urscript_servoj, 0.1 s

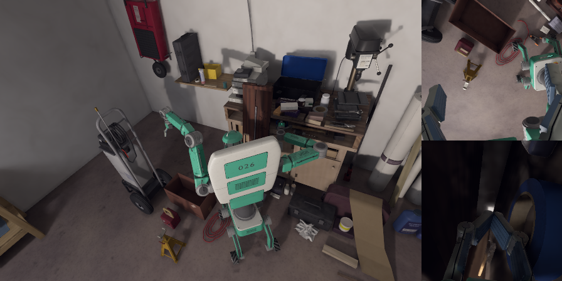R joints 88 92 89 128 -4 65 5, 522 -586 57, 88 -48 2, 3 1 -100, 0. L joints 156 -9 -39 63 22 -101 -30, 480 404 269, 0 0 -100, 0 -100 0, 116. Torso joints 10. Base. Camera -937 236 1332, 75 -6 -66, -23 -96 -16
servoj([1.5321, 1.6012, 1.5554, 2.2291, -0.0768, 1.1328, 0.0790]) # right
rq_move(255) # right
servoj([2.7190, -0.1486, -0.6787, 1.1040, 0.3804, -1.7694, -0.5201]) # left
rq_move(0) # left
set_torso([0.010])
set_base([0.000, 0.000, 0.0000])

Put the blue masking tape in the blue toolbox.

servoj([1.5290, 1.6468, 1.5418, 2.2835, -0.1004, 1.0710, 0.0775]) # right
servoj([2.7174, -0.1488, -0.6783, 1.1008, 0.3807, -1.7708, -0.5185]) # left
set_base([0.000, 0.000, 0.0001])
